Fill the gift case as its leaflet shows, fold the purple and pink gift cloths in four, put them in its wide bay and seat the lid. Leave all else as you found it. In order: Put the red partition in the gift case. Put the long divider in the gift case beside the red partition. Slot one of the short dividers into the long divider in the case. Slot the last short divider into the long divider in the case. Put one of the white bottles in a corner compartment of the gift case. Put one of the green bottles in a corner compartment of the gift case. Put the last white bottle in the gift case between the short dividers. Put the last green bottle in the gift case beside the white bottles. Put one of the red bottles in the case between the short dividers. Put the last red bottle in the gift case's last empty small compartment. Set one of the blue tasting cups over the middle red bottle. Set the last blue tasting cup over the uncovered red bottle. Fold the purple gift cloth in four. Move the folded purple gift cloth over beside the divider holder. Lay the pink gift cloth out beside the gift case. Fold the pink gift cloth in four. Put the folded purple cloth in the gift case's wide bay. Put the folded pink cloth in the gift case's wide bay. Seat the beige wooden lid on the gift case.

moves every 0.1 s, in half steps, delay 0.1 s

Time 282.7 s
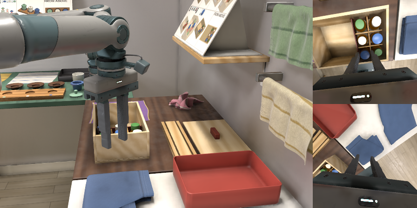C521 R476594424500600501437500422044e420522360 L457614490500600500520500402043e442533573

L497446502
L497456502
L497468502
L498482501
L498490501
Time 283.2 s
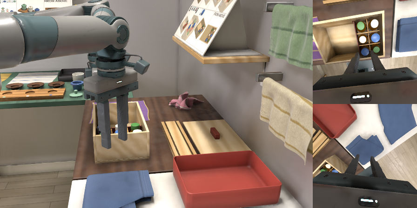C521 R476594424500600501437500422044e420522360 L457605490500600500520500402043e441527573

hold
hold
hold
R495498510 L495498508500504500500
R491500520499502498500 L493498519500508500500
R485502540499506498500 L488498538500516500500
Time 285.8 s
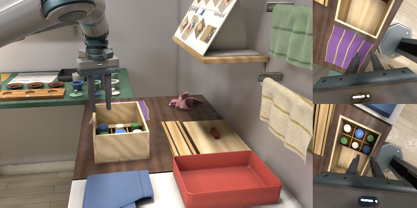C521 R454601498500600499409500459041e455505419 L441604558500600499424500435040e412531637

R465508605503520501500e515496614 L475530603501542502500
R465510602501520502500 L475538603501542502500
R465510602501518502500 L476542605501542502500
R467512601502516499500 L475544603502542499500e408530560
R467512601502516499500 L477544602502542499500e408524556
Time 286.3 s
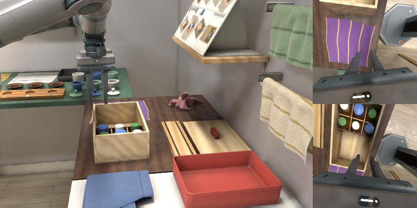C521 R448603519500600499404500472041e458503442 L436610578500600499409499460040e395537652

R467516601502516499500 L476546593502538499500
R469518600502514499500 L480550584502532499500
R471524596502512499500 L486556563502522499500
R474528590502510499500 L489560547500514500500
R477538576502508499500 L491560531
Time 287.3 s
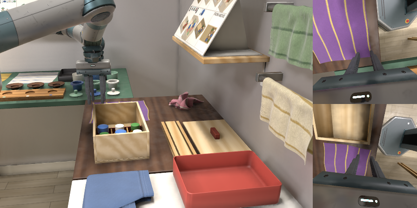C521 R439617552501600499401500486041e456512478 L431630602500600499401500486040e375548663

R498566501
R497556499
R499540498
R499526498
R499514498
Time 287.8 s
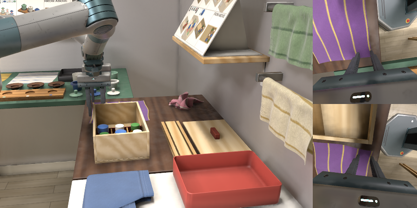C521 R438630553501600499401500486041e458521482 L431631602500600500401500486040e374548663

hold
hold
hold
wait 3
R500498496 L501498494
hold
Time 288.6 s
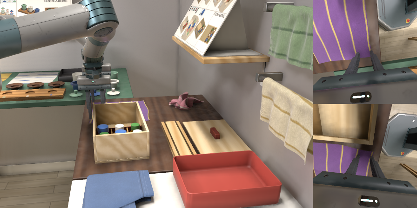C521 R438632553501600500401501486041e458522482 L431631602500600500401500486040e374548663

hold
R500498496
hold
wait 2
R499502498 L498502497
R499506498 L498508497
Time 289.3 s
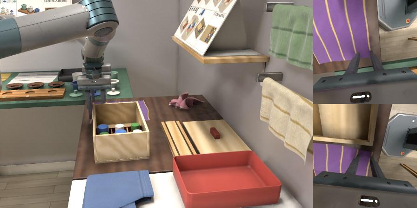C521 R438632553501600500401501486041e458522482 L432631601500600500401500486040e375548663

R499512498 L498512497
R499514498 L499516498
R499514498 L499514498
R499510498 L499512498
R499508498 L499508498
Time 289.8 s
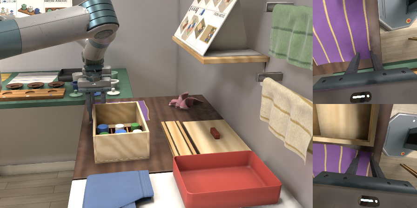C521 R438634553501600500401501486041e458524482 L432634601500600500401500486040e375549663

R499506498 L499506498
R498508497 L499506498
R499506498
L499504498
R499504498
hold
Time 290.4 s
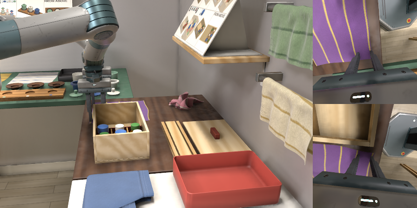C521 R438635553500600500401500486041e458525482 L432635601500600500401500486040e375550662

L499502498
hold
hold
R499502498500502500495 L499502498500500500496
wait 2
R499504498
R499504498502500499496 L499502498500500500496
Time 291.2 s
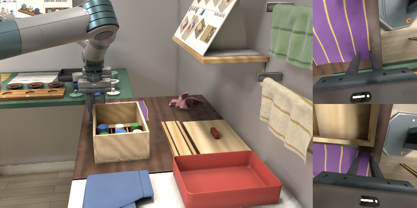C521 R438635553500600500401500486036e458525482 L432635601500600500401500486036e375550662

hold
hold
hold
R499502498499500498496 L498504497500500500496
hold
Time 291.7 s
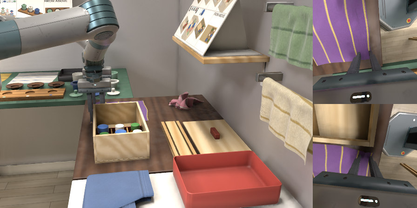C521 R438635553500600500401500486032e458525482 L432635601500600500401500486032e376550662

R501504497
R501504497500500500500 L497502499
R501504497500500500496 L497502499500500500496
hold
hold
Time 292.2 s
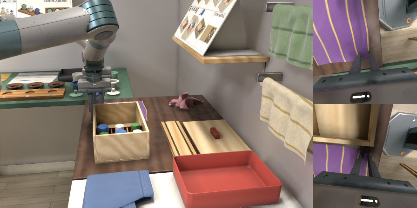C521 R438635553500600500401500486024e458525482 L432635601500600500401500486025e376550662

L499504498
hold
hold
hold
L499502498
hold
hold
hold
L497504499
hold
hold
L499502498
hold
L499504498
hold
hold
hold
L499502498
hold
hold
hold
L497504499
hold
hold
L499502498
hold
L499504498
hold
hold
hold
hold
L497502499
hold
hold
L499504498
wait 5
L497502499
hold
hold
L499504498
hold
hold
hold
R501504497500500500496 L499502498500500500495
hold
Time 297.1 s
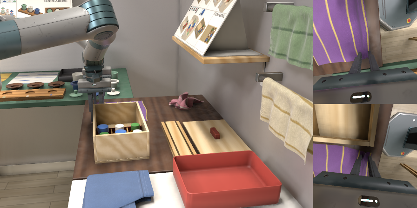C521 R438635553500600500401500486024e458525482 L432635601500600500401500486025e376550662

hold
L497504499
hold
hold
hold
hold
hold
hold
hold
hold
hold
hold
hold
hold
hold
hold
hold
L499502498
hold
L499504498
hold
hold
hold
L497502499
hold
L497504499
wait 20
L499502498
hold
R499504498499500498496 L499504498500500500496
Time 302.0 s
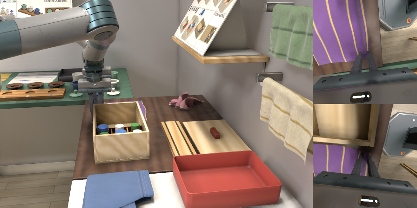C521 R438635553500600500401500486020e458525482 L432635601500600500401500486020e375550662

hold
hold
L496502498
hold
L496504498
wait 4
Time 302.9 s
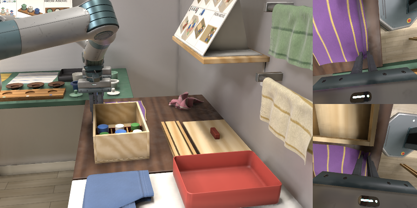C521 R438635553500600499401500486016e458525482 L432635601500600500401500486016e375550663

hold
hold
hold
L497502499
hold
L497504499
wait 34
R500504496502500499496 L496502498500500500496
hold
L497504499
R501504497500500500500 L499504498
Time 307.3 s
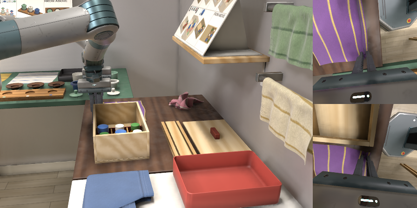C521 R438635553501600500401501486012e458525482 L432635601500600500401500486012e375550663

hold
hold
hold
hold
hold
hold
L497502499
hold
hold
L499504498
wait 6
L497502499
hold
hold
L499504498
hold
hold
hold
hold
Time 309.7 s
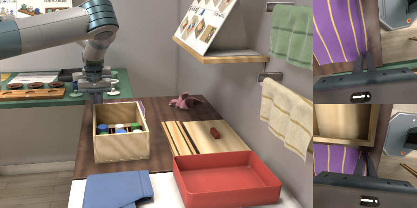C521 R438635553500600500401500486012e458525482 L432635601500600500401500486012e375550663

hold
L497502499
hold
hold
L499504498
hold
hold
hold
hold
L497502499
hold
hold
L499504498
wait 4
L497502499
hold
hold
L499504498
hold
R500504496500500500497 L499504498501500502497
R500504496500500500505
hold
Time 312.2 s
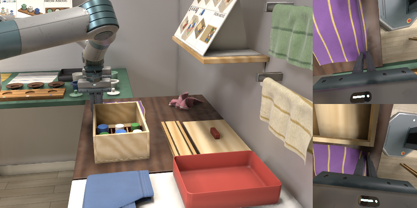C521 R438635553500600500401500486010e458525482 L432635601500600500401500486009e375550663

L497502499
R499504498499500498504 L497502499500500500497
L497504499500500500504
hold
hold
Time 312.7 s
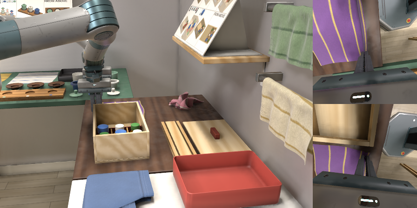C521 R438635553500600500401500486008e458525482 L432635601500600500401500486004e376550662

R501504497500500500490 L497502499502500499495
hold
L497504499
L497504499500500500500
hold
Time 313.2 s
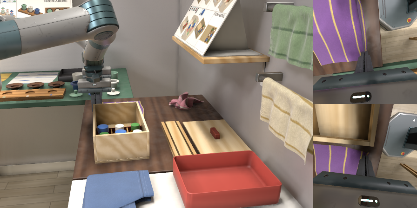C521 R438635553500600500401500486002e458525482 L432635601500600500401500486002e375550662

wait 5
R501500497 L499500498
R502496496 L502494499
R505486497498500501500 L504484500499500503500
R510474496499500503500 L509474499
R515464498500500504500 L513462501500500504500
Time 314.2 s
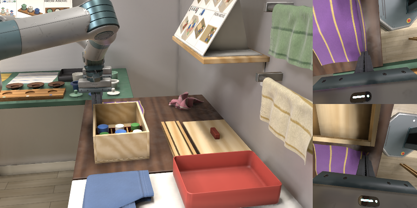C521 R439634553500600500401500486002e458525482 L432634601500600499401500487002e376550662

R519458500499502506500 L517458501502500506500
R523456499500500507500 L524456501500500507500
R527458502498500508500 L528458504500500507500
R532462501498500508500 L533462503499500510500
R534466502498500508500 L534464502499500510500
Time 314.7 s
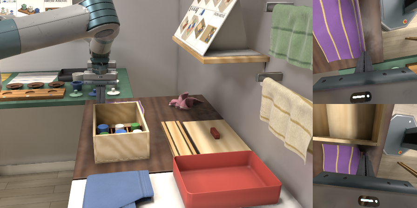C521 R443626553496600499401495486002e459522478 L437626602496600499401495486002e379547661

R537468503499500510500 L537468503499498510500
R539472502497500511500 L540470503499500510500
R542476502499500513500 L543476504500500512500
R542480502499502513500 L543478504499500513500
R544486503499502513500 L545484504499500513500
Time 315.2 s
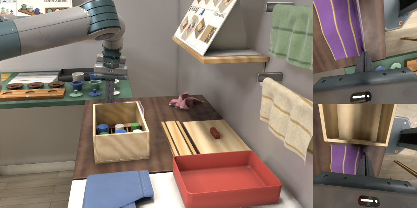C521 R451620554488599498402488486002e460524475 L445621603488599498402488486002e386544658

R544488503499500513500e502522503 L545488504499500513500e552492470
R545494504497500511500e500528512 L545494504500500512500
R544498503497500511500e501534516 L545498504500500512500
R544504503497500511500e500540519 L545504504500500512500
R546508502499500513500e498540520 L545508504499500513500
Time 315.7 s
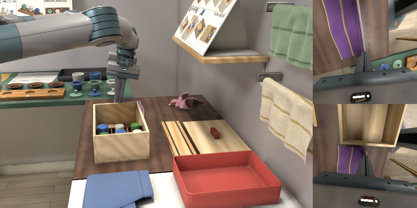C521 R460619555479598497403479487002e461529476 L454619604479598497403479487002e396543652

R544514503499500513500 L543514504500500512500
R542520502497500511500 L541520505499500510500
R537524503499500510500 L538524504499500510500
R534528502498500508500 L535528504499500510500
R532534501500500507500 L533532503501500509500
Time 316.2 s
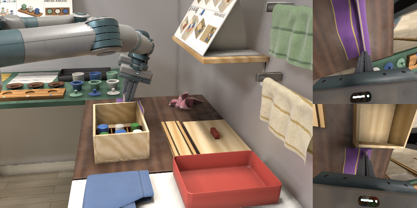C521 R469623556471596496405471487002e461536480 L463623605471596495405471487002e405545645

R528538499499500506500 L530536502502500506500
R523538499499500506500 L523536502500500504500
R516534499 L517534501500500504500
R511526498499500503500 L510526501
R506518498 L507518500
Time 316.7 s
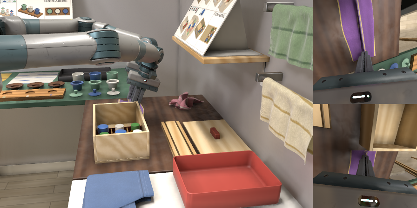C521 R474630557467594495407466487002e459545485 L468630606466594495407466487002e411550639

hold
hold
R498500497
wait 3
R498498497500500500510 L499498498500500500510
R498498497500500500504 L499498498500500500504
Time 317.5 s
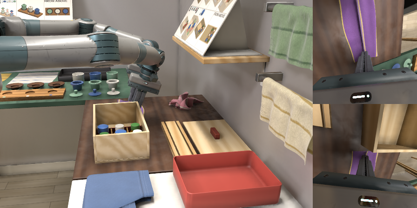C521 R475632557466594495407466487002e459547487 L469632606466594495407466487002e413552637

R498496497500500500503 L499496498
R499494498 L498494497500500500508
R501494497500500500517 L499492498500500500519
R501492497 L501492497
R499492498500500500510 L502490499500500500509
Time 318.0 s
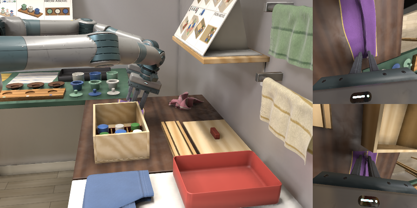C521 R475632557466594495407466487022e459547487 L469632606466594495407466487022e413552637

R500488500 L501490497
R502486499500500500505 L502486499500500500505
R502482499 L502482499
R502478499 L502476499
R503472498 L503472498e511482491
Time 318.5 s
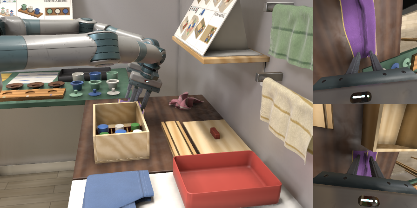C521 R476630557466594495407466487037e458546487 L469630606466594495407465487036e413551637

R503466498500500500503 L503468498502500499504e509480492
R503466498 L506466498
R503470498 L503470498
R501478497 L502476499
R501484497 L502482499
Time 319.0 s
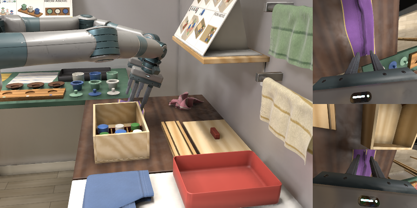C521 R477624557466594495407466487040e458543488 L471624606466594495407466486040e413547637

hold
hold
L498496497
hold
hold
hold
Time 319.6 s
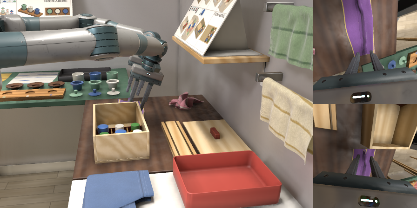C521 R477623557466594495407466487040e458542488 L471623606466594495407466486040e414546637

hold
R493498500501500494496 L493500497501500497496
R487502501503500489485 L489502493502500492484
R476506503504500481500 L478506488503500482500
R465510505505500473488 L469510481505500471488
R457512506505500466500 L463512479505502464500
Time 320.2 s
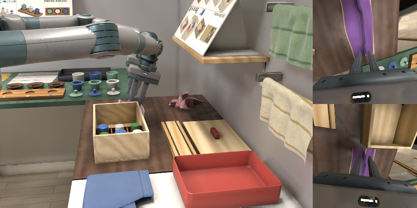C521 R476623558472596496405472487013e459540485 L469624605471596496405471486012e411546639

R451512509507500462494 L459514476506502461495
R455514507508500464500 L462514477504502465500
R459516507507500470495 L466516479501500468495
R469520503505500478500 L475520483501500478500
R479522501503500486500 L484524489501500487500
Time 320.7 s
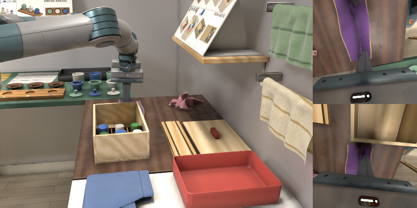C521 R467627560496600500401496486000e460530480 L462627601496600500401496487000e398546650

R490524499 L493526493
R499524498 L500524496501500497500e503508498
R506522498 L506520498
R512516500 L512514500
R517510501 L519508500
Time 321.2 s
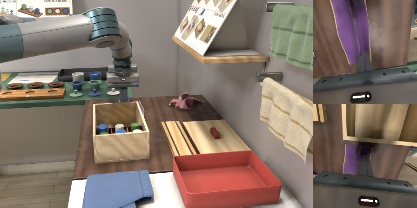C521 R466632560500600500401500486000e460530481 L462632601500600500401500487000e396548652

R522506501 L522504501
R526502500 L525502503
R527500502 L528500504
R528498504 L528498504
R528498504 L529498501
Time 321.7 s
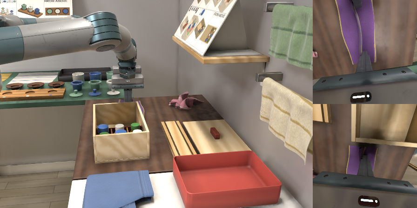C521 R471633561500600500401500486000e460533482 L466633601500600500401500486000e398549650

R530498502 L529498501
R529498501 L530498502
R530498502 L528498504
R530498502 L528496504
R528498504 L528498504
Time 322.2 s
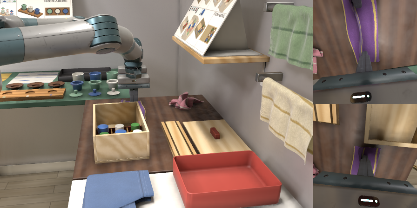C521 R477633562500600500401500486000e460535483 L473633602499600500401499487000e402550647

R528498504 L528498504
R528498504 L530498502
R528498504 L530498502
R530498502 L530498502
R527498502 L528498504
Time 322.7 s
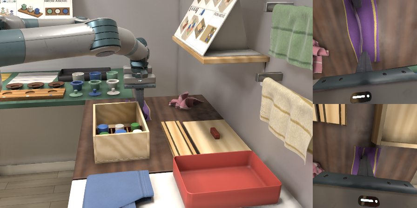C521 R483633563500600500401500486000e459538485 L479633603500600500401499486000e405550644

R527494502 L527494502
R524490501 L524490501e523494481
R523480502e493500519 L520480502
R520472502 L517470501
R517462501 L515460502
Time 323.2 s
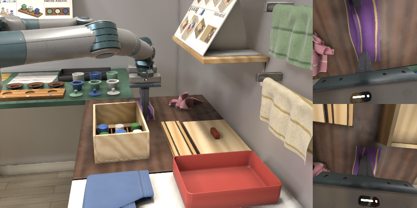C521 R489632563500600500401500486000e459539487 L484632604499600500401499487000e409550641

R510462501 L513460501
R507466500 L509466499
R506474498 L506474498
hold
R501490497 L502490499
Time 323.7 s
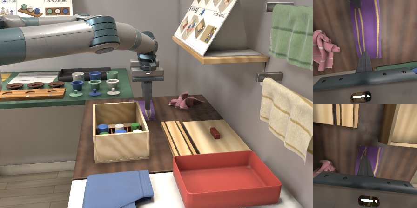C521 R491626564500600501401500486000e458536488 L486626604500600500401500487000e410546640

hold
L499496498
hold
hold
R499502498500500500510 L500502500500500500510
R499506498 L502506499
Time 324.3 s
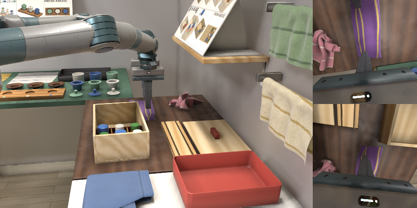C521 R491625564500600500401500486000e458535488 L486625604500600500401500487000e410546640

R500514500 L506512501
R501520502499500498500 L507518500
R501524502 L508522502
R501526502 L506524501
R500526500 L503524501500500500503
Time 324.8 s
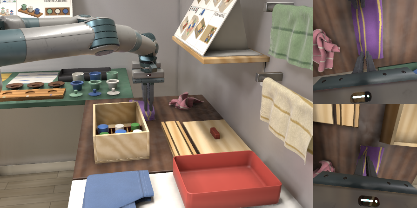C521 R492628565500600500401500486010e457538489 L488628605500600500401500486010e411548639

R499522498500500500503 L501522497
R499516498 L501516497
R497510499 L499510498
hold
hold
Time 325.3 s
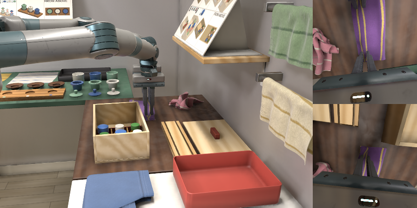C521 R492633565500600500401500486013e457541490 L488633605499600500401499487013e411550639

hold
R498498497
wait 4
L498500497
R498502497
R498504497 L498504497
R498506497 L499504498
R498504497 L499504498
